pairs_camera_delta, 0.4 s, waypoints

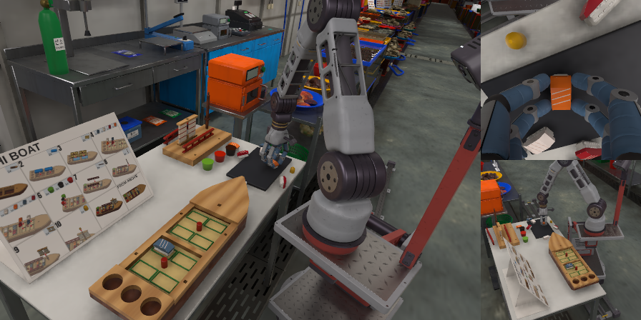R 133 4 1268, -9 85 51, -75 28 -60, 24, tips 18 -20 146, 18 20 146, -18 20 146, -18 -20 146. Base. Camera 1507, 10 -85 -52

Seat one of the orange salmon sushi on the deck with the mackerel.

position x=+1 y=-11 z=-7 grip=-18 thumb thumb_x=+0 thumb_y=+7 thumb_z=-2 index index_x=+0 index_y=-10 index_z=-3 middle middle_x=+0 middle_y=-10 middle_z=-3 ring ring_x=+0 ring_y=+10 ring_z=-3 | base forward=+0 left=+0 turn_left=+0.0
